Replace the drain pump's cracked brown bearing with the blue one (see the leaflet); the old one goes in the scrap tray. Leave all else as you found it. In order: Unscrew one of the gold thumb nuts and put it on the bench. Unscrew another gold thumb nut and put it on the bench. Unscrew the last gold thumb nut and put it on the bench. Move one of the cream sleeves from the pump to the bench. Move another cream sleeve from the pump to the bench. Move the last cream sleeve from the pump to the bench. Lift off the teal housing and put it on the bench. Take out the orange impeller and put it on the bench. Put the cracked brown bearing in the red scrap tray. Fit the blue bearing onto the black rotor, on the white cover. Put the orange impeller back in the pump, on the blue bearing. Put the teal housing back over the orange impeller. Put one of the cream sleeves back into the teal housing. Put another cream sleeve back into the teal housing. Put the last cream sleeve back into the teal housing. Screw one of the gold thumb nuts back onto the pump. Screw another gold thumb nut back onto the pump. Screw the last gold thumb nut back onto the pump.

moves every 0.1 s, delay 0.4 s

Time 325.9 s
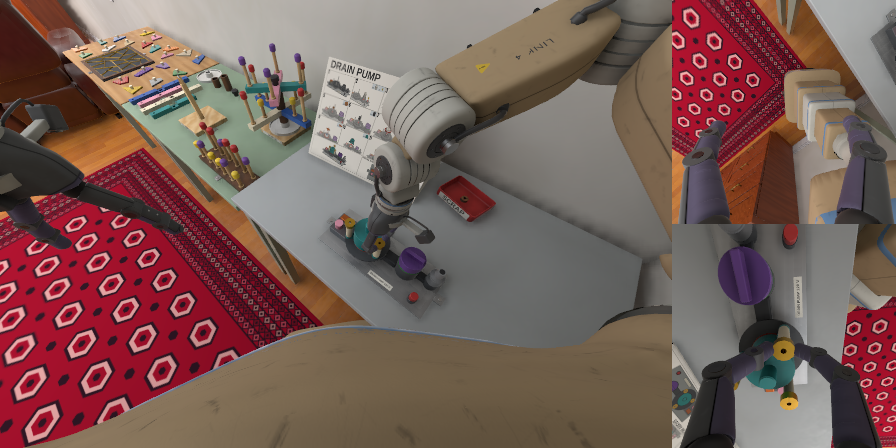C558 R522614310500600500412500452018t500482645i500517645e561519320 L423566289500600500599500515126t500575646i500426647e376487254

R499501503500557500500
R499502503500554500500e525503499
R498501503500535500500
R498501502500513500500
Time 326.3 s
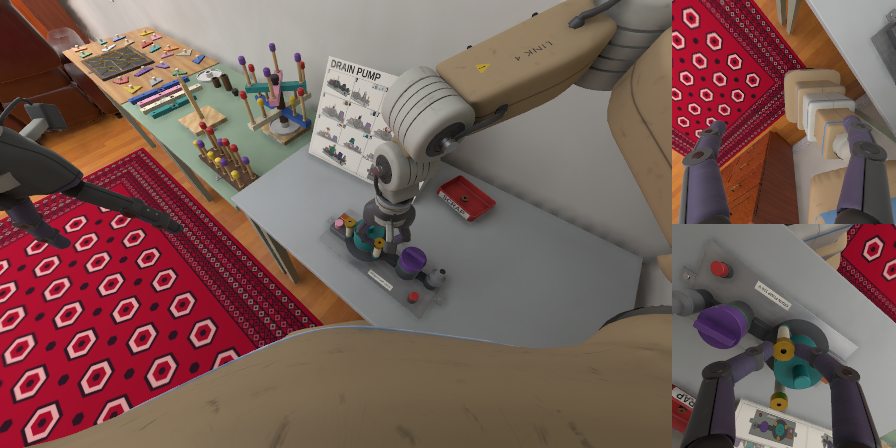C558 R522614310500600500407500536018t500482645i500517645e562520320 L423566289500600500599500515126t500575646i500426647e376487254

hold
hold
R499501503500498499500t500511496i500484495
R499501503500493499500t500504499i500495499
